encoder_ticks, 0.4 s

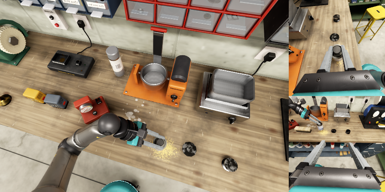R joints 59 44 -24 137 -93 82 18, 347 -25 294, 40 73 -56, 88 -48 -1, 80. L joints -15 40 46 130 -105 86 -17, 351 343 127, 70 -29 -65, -38 -92 0, 27. Torso joints 296. Camera 305 282 728, 2 41 -91, 99 -15 -5
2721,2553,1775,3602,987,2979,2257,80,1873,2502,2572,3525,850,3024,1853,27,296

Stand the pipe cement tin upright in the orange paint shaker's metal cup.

2720,2553,1775,3603,986,2978,2256,80,1907,2571,2638,3452,778,3040,1967,0,296
